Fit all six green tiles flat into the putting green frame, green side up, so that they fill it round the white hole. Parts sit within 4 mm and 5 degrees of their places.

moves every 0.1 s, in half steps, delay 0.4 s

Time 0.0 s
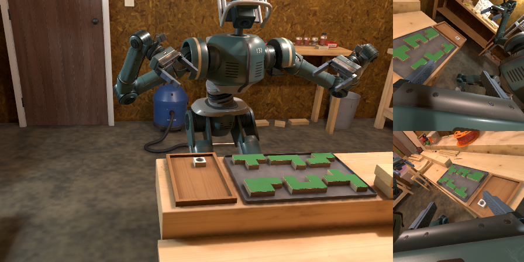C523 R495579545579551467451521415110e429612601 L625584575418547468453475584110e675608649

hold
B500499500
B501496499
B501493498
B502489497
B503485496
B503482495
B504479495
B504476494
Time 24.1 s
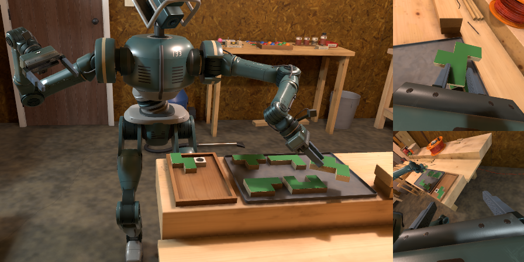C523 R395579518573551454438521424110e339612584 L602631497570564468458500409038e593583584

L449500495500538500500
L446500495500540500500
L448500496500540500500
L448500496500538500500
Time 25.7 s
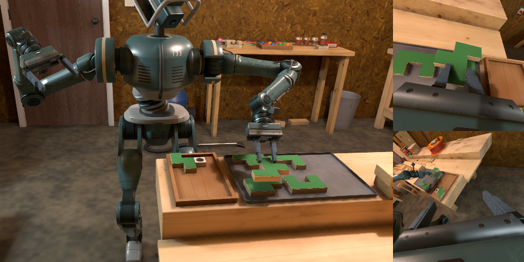C523 R395579518573551454438521424110e339612584 L555631494496564423400500505038e597581599

L445498502500538500500e498486482
L446498504500538500500
L446500504500540500500
L448500505499540501500
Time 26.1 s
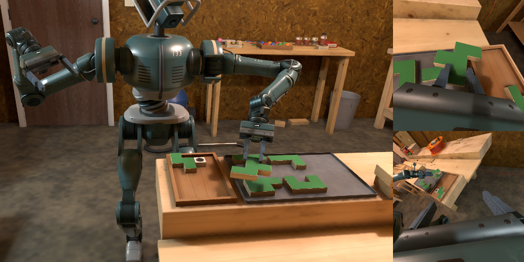C523 R395579518573551454438521424110e339612584 L545631495477564427405500530038e597580597

L448500505497540500500
L446500506499540499500
L445500508500540500500
L446500506500538500500
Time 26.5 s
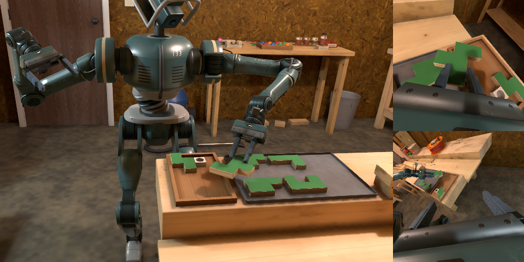C523 R395579518573551454438521424110e339612584 L533631496457564437417500556038e596579592

L449500506500538500500
L449500506499538501500
L452506509499540501500
L455512509499540499500
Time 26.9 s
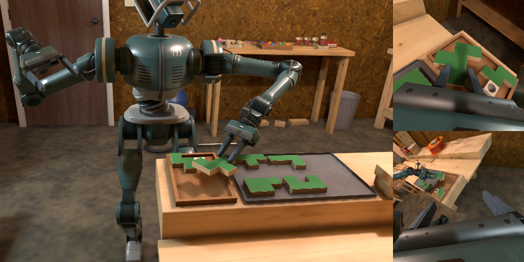C523 R395579518573551454438521424110e339612584 L522631497440564452437500578038e593581585

L462518508499536499500
L470522507500532500500
L483524506500524500500
L492520503500516500500
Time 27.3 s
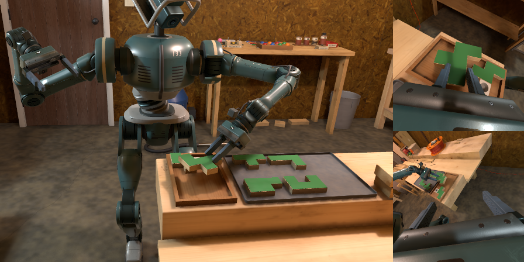C523 R395579518573551454438521424110e339612584 L511632499429564471462500592038e589585577

L496512501
hold
hold
hold
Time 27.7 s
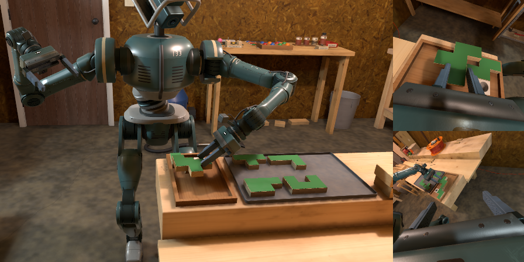C523 R395579518573551454438521424110e339612584 L506636500424564486482500598038e586589571

hold
L503504503500502500500
L503506506
L501508504500502500500
L499508501
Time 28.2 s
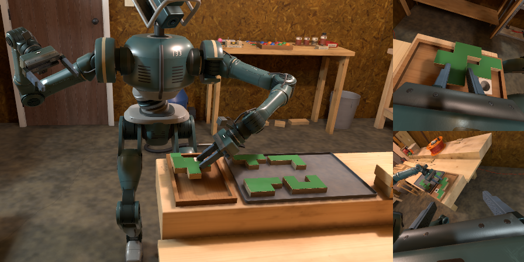C523 R395579518573551454438521424110e339612584 L505637500424564487484500599038e585589571

L500510500
L500510500
L501510501
L503510503
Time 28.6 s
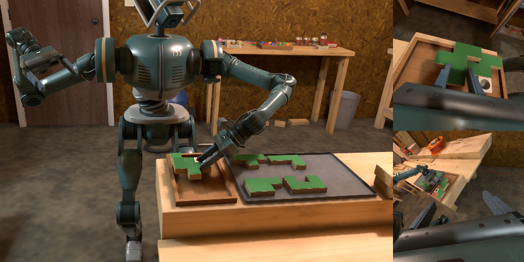C523 R395579518573551454438521424110e339612584 L506639501424564489485500599038e585590571

L503510503
L501512501
L500512500e497498494
L500512500
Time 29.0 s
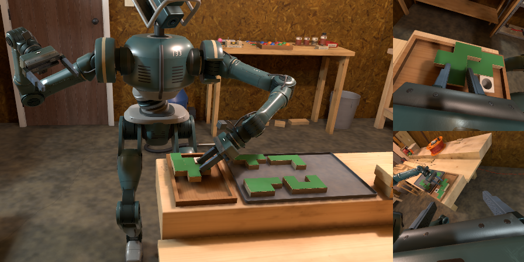C523 R395579518573551454438521424110e339612584 L506641501424564489485500599038e585591571

L500508500
L499508501
hold
L500500500
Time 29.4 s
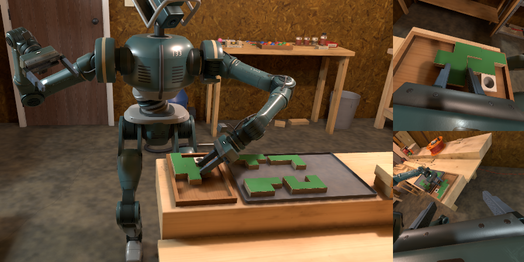C523 R395579518573551454438521424110e339612584 L506644501424564489485500599038e585591571

hold
hold
L500500500500500500510
L500500500500500500509
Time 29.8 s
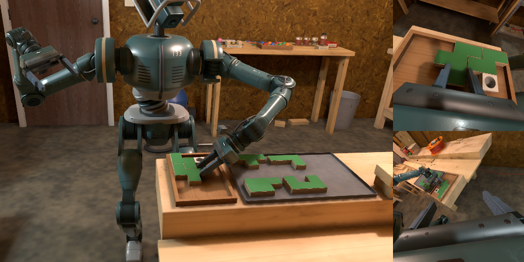C523 R395579518573551454438521424110e339612584 L506645501424564489485500599038e585591571

hold
hold
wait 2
L500488500500500500540
L500476500500500500540
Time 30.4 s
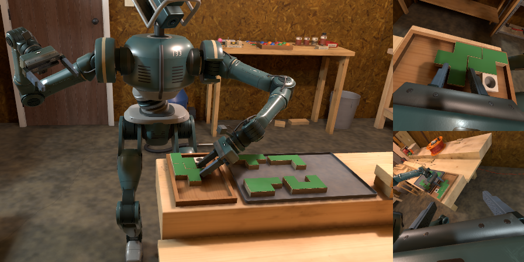C523 R395579518573551454438521424110e339612584 L506645501424564489485500599047e585591571

L507462504500500500540
L519454510
L540456522
L560468536
L581482546
L591494553501502499500
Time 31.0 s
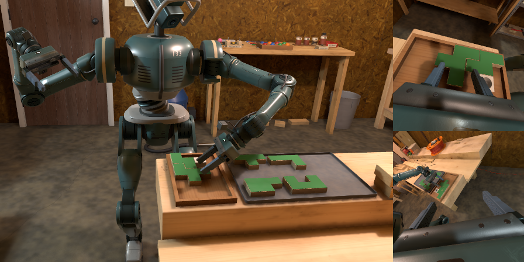C523 R395579518573551454438521424110e339612584 L507639502424564489485500599072e587588573

L596500557
L598502557501502501500
L595512554
L587520548
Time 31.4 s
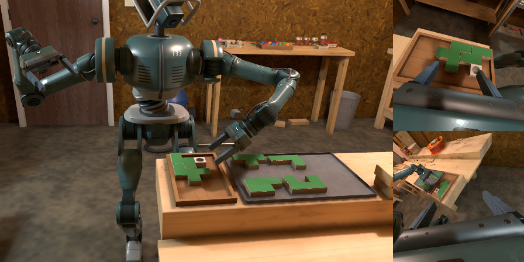C523 R395579518573551454438521424110e339612584 L521633510424564488485500599090e594586587

L571524541
L553524532
L534524519
L519522510
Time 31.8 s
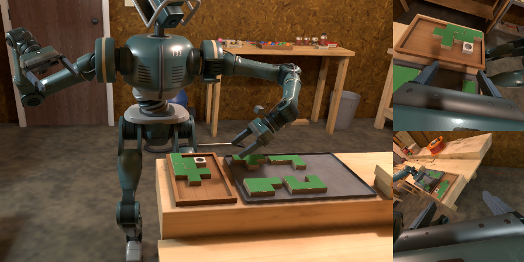C523 R395579518573551454438521424110e339612584 L542634521424564489486500599090e597584601

L507514504
hold
hold
hold
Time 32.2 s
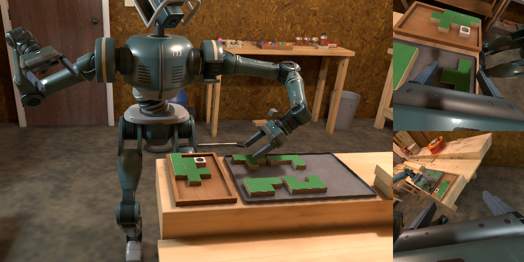C523 R395579518573551454438521424110e339612584 L552640527424564490486500599090e598584606

L500510500500500497500
L500520500
L499524499
L499520499
L500514500
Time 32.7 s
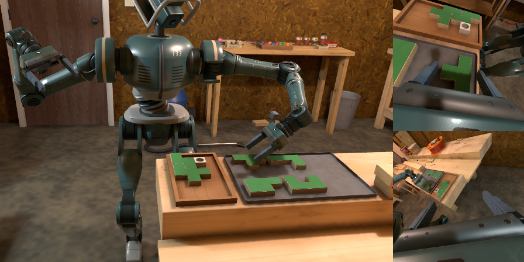C523 R395579518573551454438521424110e339612584 L552641527424564490486500599090e598585606

L500508500
L500504500
hold
hold
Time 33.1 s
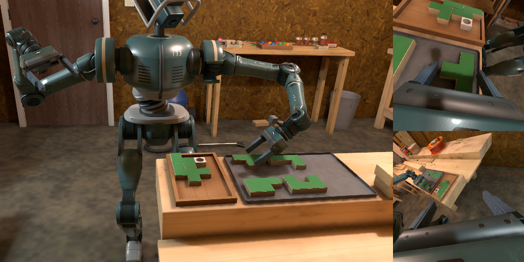C523 R395579518573551454438521424110e339612584 L552645527424565490486500599090e598586605

hold
L500500500500500500479
hold
hold
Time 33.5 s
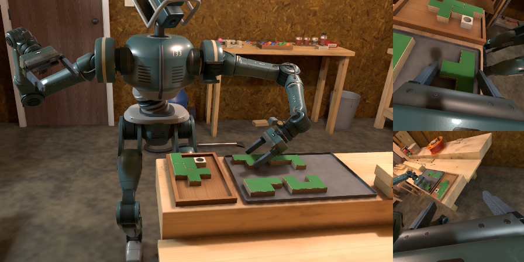C523 R395579518573551454438521424110e339612584 L552646527424565490486500599090e598586604

hold
hold
hold
L500494500
L500482500
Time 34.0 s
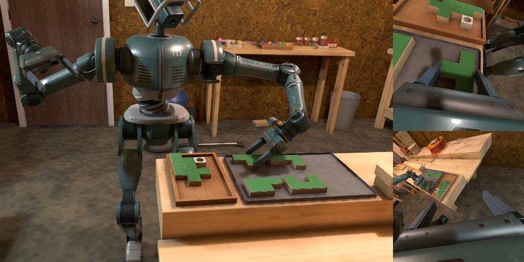C523 R395579518573551454438521424110e339612584 L552646527424565490486500599078e598586604

L497468497500498500500
L493456493500492500500
L484452485500482500500
L474456475499470501500
L463466464499464501500
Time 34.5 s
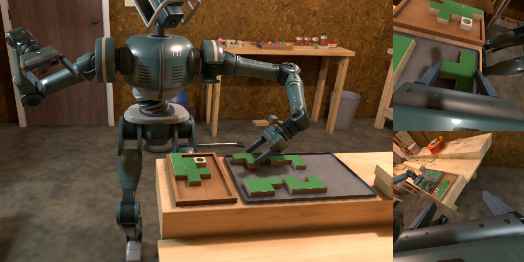C523 R395579518573551454438521424110e339612584 L552641527425565489485500599078e598585605

L454476458500464500500
L450486454500464500500e501494490
L450494454500462500500e500494483
L450498454499462501500e498498476
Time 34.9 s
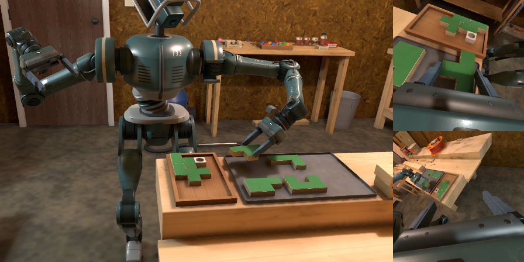C523 R395579518573551454438521424110e339612584 L547634522428565475467500594078e598583609

L450502454499462501500e497498466
L451500455500464500500e495496459
L451498458501464501500e491498449
L451500458501464501500e489508448
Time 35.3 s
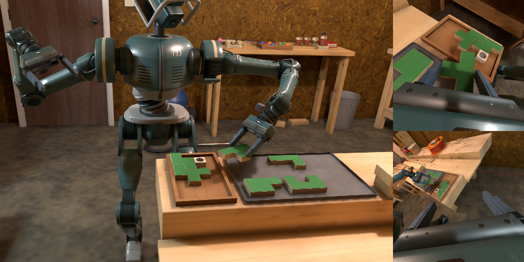C523 R395579518573551454438521424110e339612584 L535632511439565454440500580078e598582605

L451500458500464500500
L453500457500462500500
L454498455499460501500
L454500455499462501500
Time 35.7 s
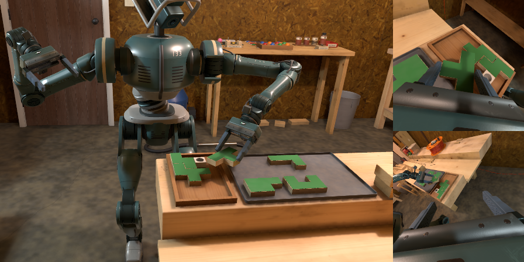C523 R395579518573551454438521424110e339612584 L525632503451565442424500564078e596582595

L454498455499462501500
L454498458500462500500
L454498458500462500500
L454504461500462500500
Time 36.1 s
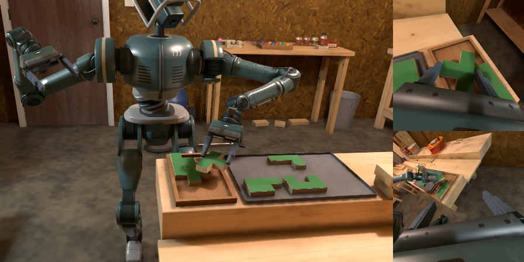C523 R395579518573551454438521424110e339612584 L514632493470564430408500538078e591588580

L456508462499462501500e427522426
L461514468499464499500e428518436
L473520473499466499500
L481524482500472500500
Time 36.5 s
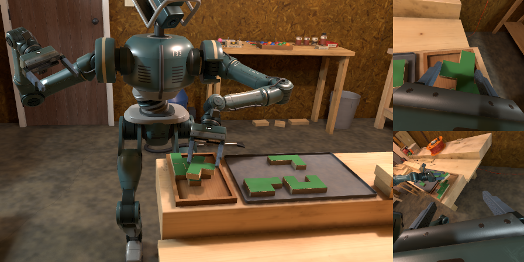C523 R395579518573551454438521424110e339612584 L505632485489565424401500515078e578594562

L489524492500480500500
L494518497500490500500
hold
hold
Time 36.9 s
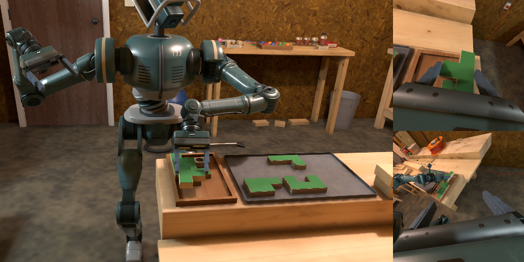C523 R395579518573551454438521424110e339612584 L498636479508564424401500490078e564599551

hold
L503500497500498500500
L504502496
L503504497
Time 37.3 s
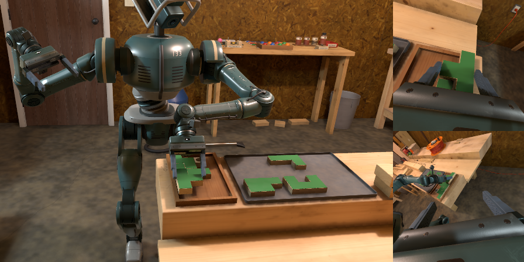C523 R395579518573551454438521424110e339612584 L498639479511564424401500485078e561600550

L500506500
L500506500
L500508500
L500510503
L503510506
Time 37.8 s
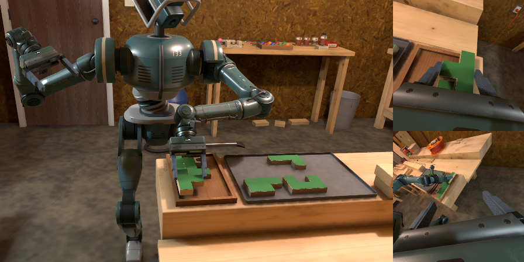C523 R395579518573551454438521424110e339612584 L498639478512564424401500484078e561601550

L501510504
L500512503
L497514500
L496512499
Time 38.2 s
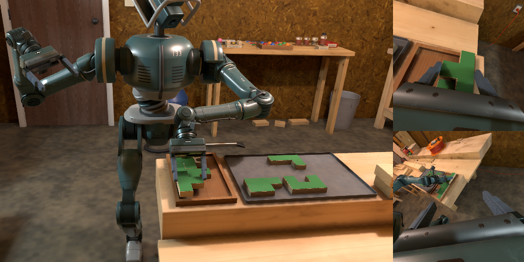C523 R395579518573551454438521424110e339612584 L498641479512564424401500484078e561602551

L499508499
L500506500
hold
hold
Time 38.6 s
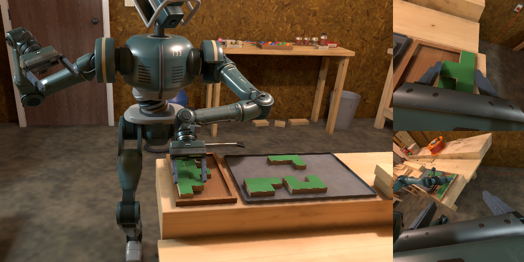C523 R395579518573551454438521424110e339612584 L498644479512564424401500484078e561603551

hold
L500500500500500500510
L500500500500500500509
hold
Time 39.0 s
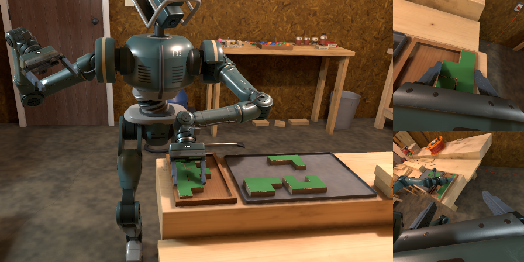C523 R395579518573551454438521424110e339612584 L498645479512564424401499484078e561603551

hold
hold
hold
L500490500500500500503
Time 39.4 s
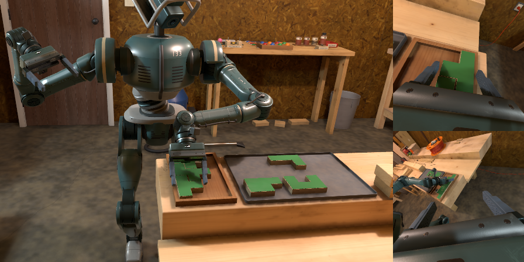C523 R395579518573551454438521424110e339612584 L498645479512564424401499484087e561603551

L500476500
L506460500500494500500
L514454500500486500500
L525458502501474501500e493478487
L538466501503466500500e488478486
L550480504503460500500e493472487
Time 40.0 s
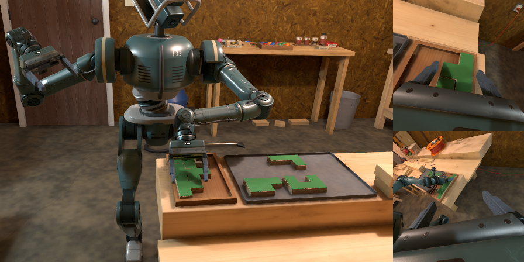C523 R395579518573551454438521424110e339612584 L499640479513564424402499483090e561602550

L557494505501460501500e497464489
L561500503501460501500e501458490
L561500503501460501500e498456490
L558500506503460500500e497460492
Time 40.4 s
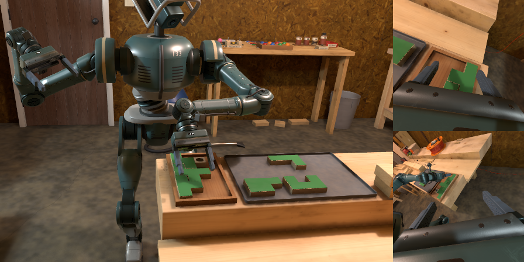C523 R395579518573551454438521424110e339612584 L508633480532565431410499457090e559597548

L558500506501460501500e500458494
L560500508501460501500e497468494
L560500508503460503500e500472497
L557500508503462503500e497478497
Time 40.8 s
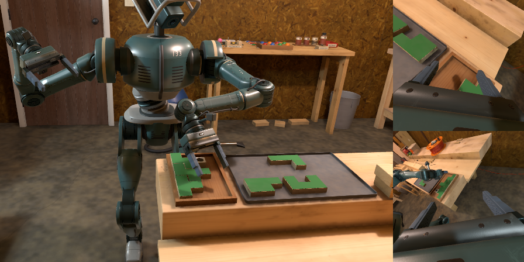C523 R395579518573551454438521424110e339612584 L519633480548566443424499435090e560588546

L557500508501462501500e497490497
L557502508501460501500e499496499
L555502506501460501500e500494500
L555496506500460503500e499488499
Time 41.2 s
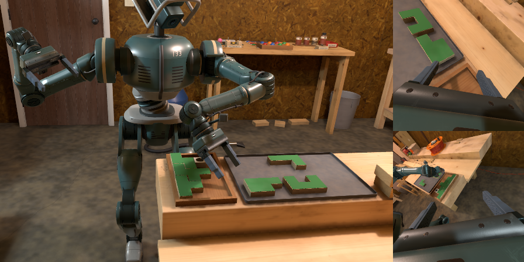C523 R395579518573551454438521424110e339612584 L532633482561568460446499416090e560581546

L555502509500460503500e499494499
L552510509501460501500
L548522508501462501500
L538526507500464503500
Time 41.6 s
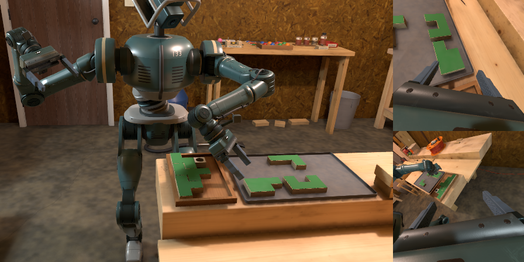C523 R395579518573551454438521424110e339612584 L544633483569569480473499404090e559580545

L527524507499468501500
L517522505500476500500
L510522504500486500500
L504514501500494500500
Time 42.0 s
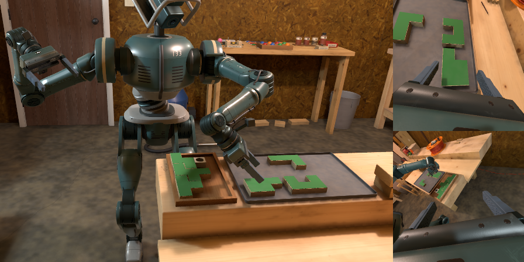C523 R395579518573551454438521424110e339612584 L555637485571571503504499400090e558582545

hold
hold
L500500500500500500500
L500502500
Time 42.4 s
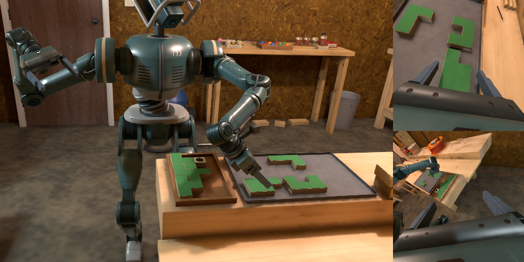C523 R395579518573551454438521424110e339612584 L557641486570571509514499401090e556585544

L500510500
L500518500
L501520499
L501518499
L500514500
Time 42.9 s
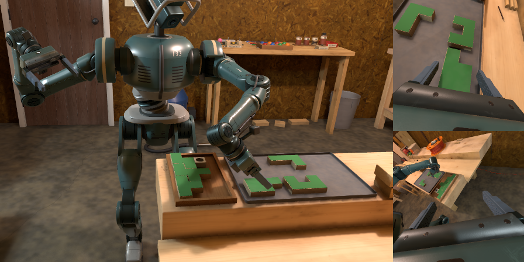C523 R395579518573551454438521424110e339612584 L557642486570571510514499401090e555586544

L500508500
L500504500
hold
hold
